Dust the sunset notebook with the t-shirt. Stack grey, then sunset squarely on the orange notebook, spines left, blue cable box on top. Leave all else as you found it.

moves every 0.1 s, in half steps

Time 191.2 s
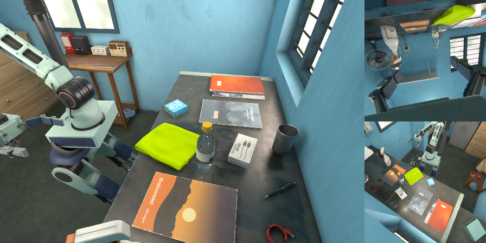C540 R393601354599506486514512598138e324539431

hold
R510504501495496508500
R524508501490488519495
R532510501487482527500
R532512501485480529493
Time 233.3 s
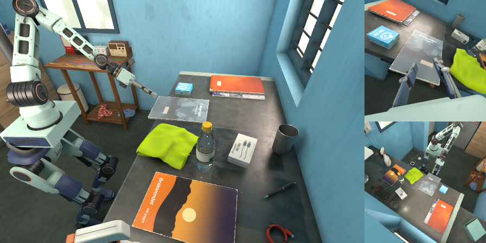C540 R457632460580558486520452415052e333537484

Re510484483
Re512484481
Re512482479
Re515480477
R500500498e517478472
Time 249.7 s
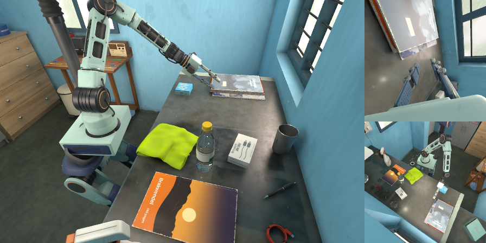C540 R539628480580559486558419490037e422532460

B505475500
B504480499
B504485499
B503490500
B501495500
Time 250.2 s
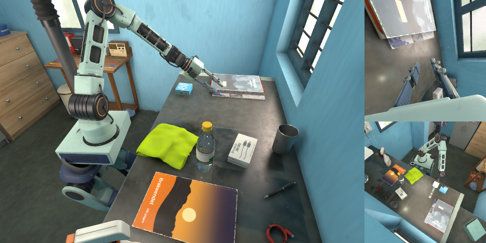C540 R541628469580559486558419490037e424532449

hold
hold
hold
hold
R535478476507506493503
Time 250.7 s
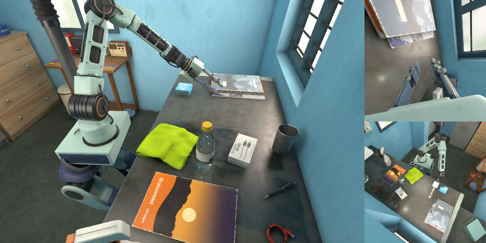C540 R541628469580559486558419490037e424532449

R568456451514510483505
R579450436518512482500e507512513
R573452435518512482503
R570452431516512484500
R567454423516514484503
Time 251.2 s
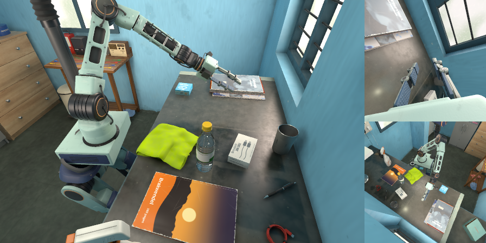C540 R560616452586548485543414472045e427534452

R561458420516514486500e530506497
R557460418516512486503e544486467
R554462409516512486500e550476447
R548466409513512487503e549476439
R542468408513512487500e545478436
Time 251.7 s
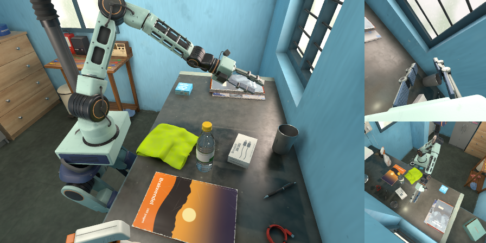C540 R575606429590540480528415455055e438532443

R539470402515512490503e541480436
R535474401515510490500
R531476399513512489503
R525480398513512491500
R521480396515510492503
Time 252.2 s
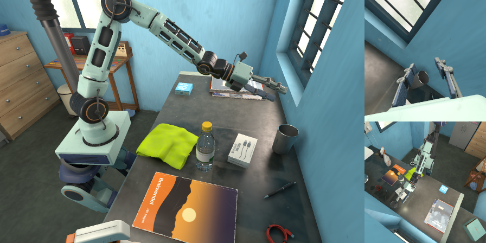C540 R585599401590534474514420442061e448528426

R516484391515510492500
R510488392517508494503
R505494394519508496500
R500500389519508496504
R493508393520508498500
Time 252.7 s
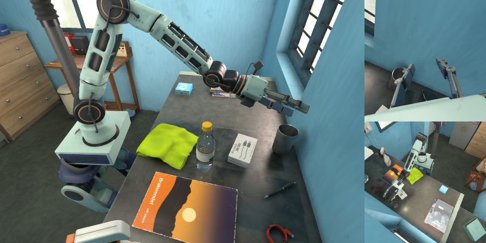C540 R587596371590533472504430429072e453525407

R485514396522508500503
R475524399526508505500
R467536400527508507504
R460542405529508509500
R453548414531508513500
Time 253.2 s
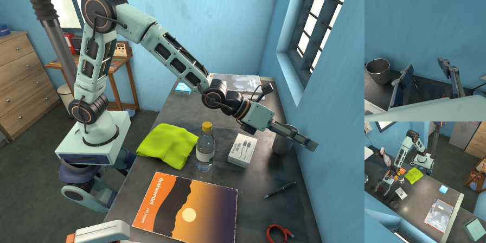C540 R580604344586544474500450414079e451524384

R444552422530510517500
R437556429530512517505
R432558436528514519500
R430556442528516519500
R429554450528516519500
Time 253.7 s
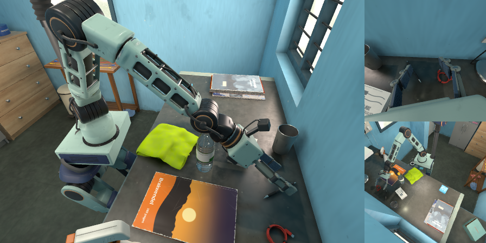C540 R563619325574564479494475403084e441526362

R427554454528518521504
R424550460526518521500
R421550465524518521500
R421546467522520522500
R424542474522520520500
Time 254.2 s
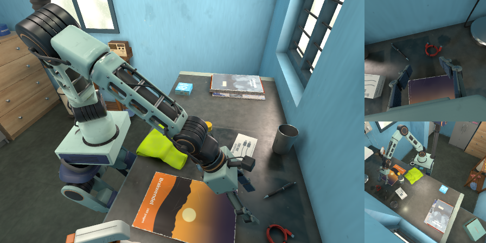C540 R544632315559579484481494402088e433528351

R455526485513512513500
R485510494503504506503
R500500500500500502500
R500498500
hold
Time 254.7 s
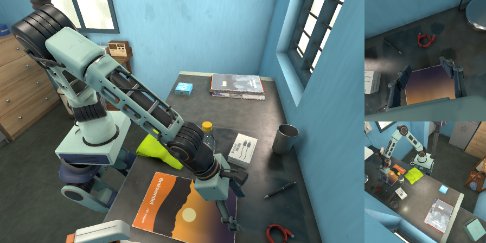C540 R536636312551585486474500403091e432529350

hold
R521526494
R538550488
R533554490
R515542496
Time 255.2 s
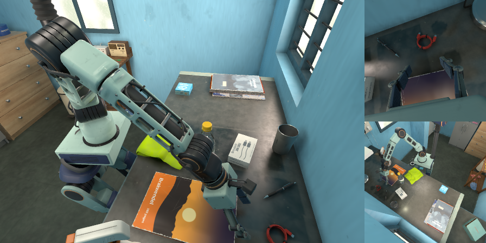C540 R541644311551585487475500403091e439534346

R502530498
R496524502
R477514508
R454504513
R430500519
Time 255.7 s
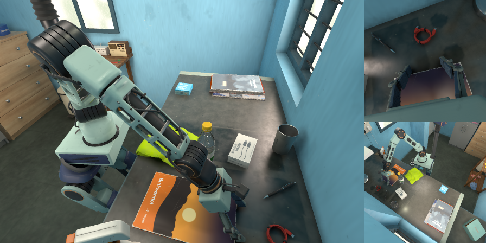C540 R537649312551585486474500403091e438534346

R413502523502500502500
R407502524502500504500
R409502524502500504500
R409502524502500504500
R413502523502500504500
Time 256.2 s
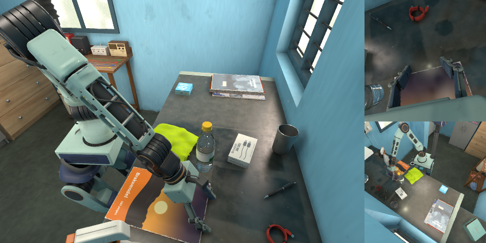C540 R513649318550586486474500403091e422526351

R438502517502500504500
R467502510
R488502503
hold
hold
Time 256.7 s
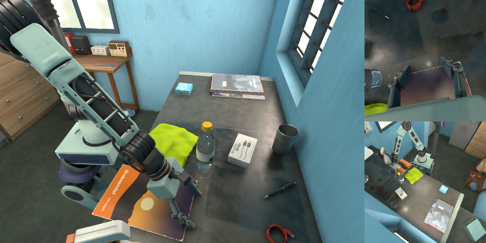C540 R504649321549586486474500403091e416524354

R502482500
R502458500
R490432501
R477420504
R481444504
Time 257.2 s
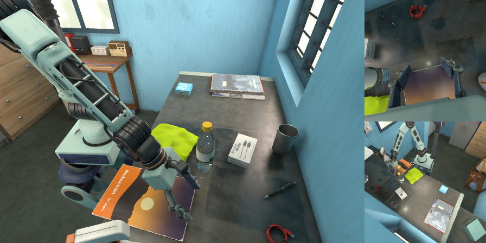C540 R501636321548587486474499404091e408520362

R496482502
hold
hold
hold
B495504500
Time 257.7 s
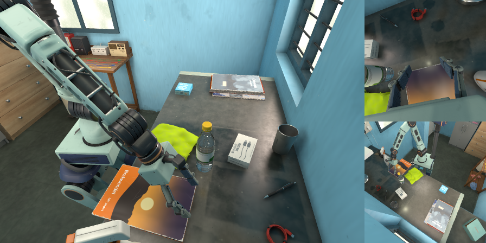C540 R501634322548587487474500403091e406519364

B486510500
B475517500
B467523500
B460528500
B456532500
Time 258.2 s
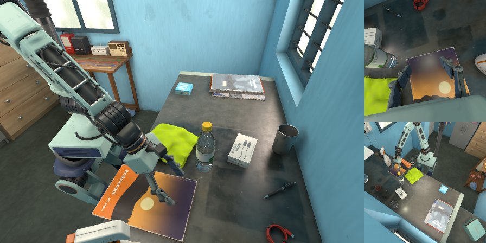C540 R487634332548587487474500403091e393519374

B454533499
B455532499
B459529500
B465525500
B474518500
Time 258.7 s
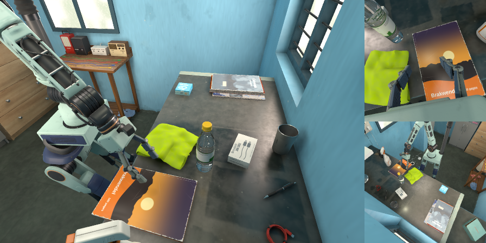C540 R465634351548587487474500404091e370519393

B484511500
B493504500
B493501500
B484501500
B472503500
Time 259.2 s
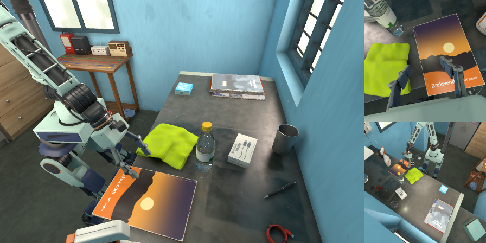C540 R458634354548587487474500404091e363519396

B461505500
B451505500
B444506500
B439506500
B436507500
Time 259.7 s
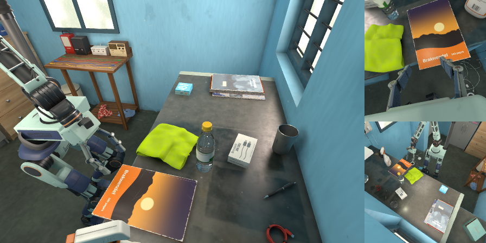C540 R431634359548587487474500404091e336519401

B436507500
B439506499
B443506499
B450505500
B458504500
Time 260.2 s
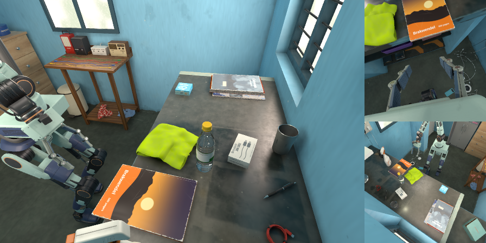C540 R398634364548587487474500404091e304519406

B468503500
B478502500
B490501500
hold
hold
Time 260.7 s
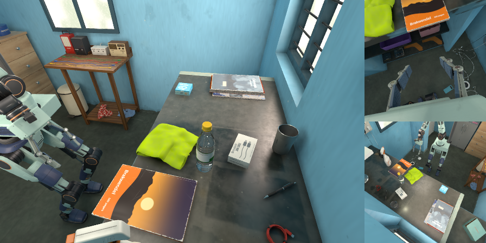C540 R388634366548587487474500404091e294519408

R515496490490490495492 B499500500
R528490481483478488484
R533490477481476486500
R533492475479476488487
R535494478477476487500
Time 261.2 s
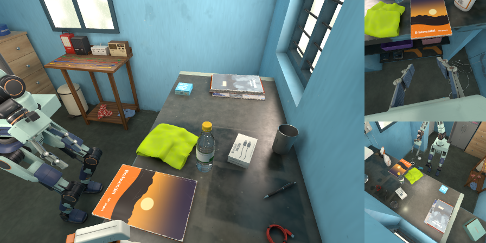C540 R395632361558580484490488401069e291522400

R535496478475478485490
R535498478475478487500
R535498478475478487491
R533498475475480487500
R533500477475482487491
